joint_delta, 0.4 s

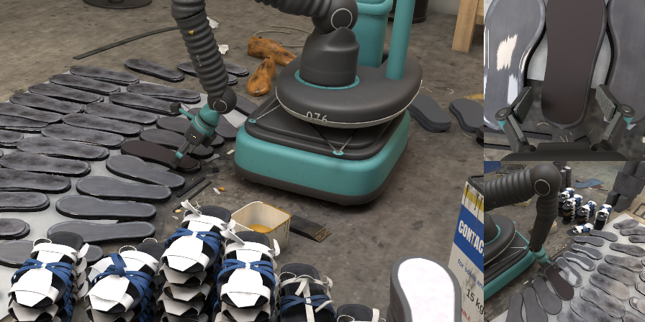R joints 53 66 136 -159 50 16, 238 -349 32, 2 -50 -86, -100 -5 0, 96. Torso joints 9. Camera 2061 568 1044, -83 -33 -44, -40 91 6

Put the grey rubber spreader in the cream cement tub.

R488388534548394453501
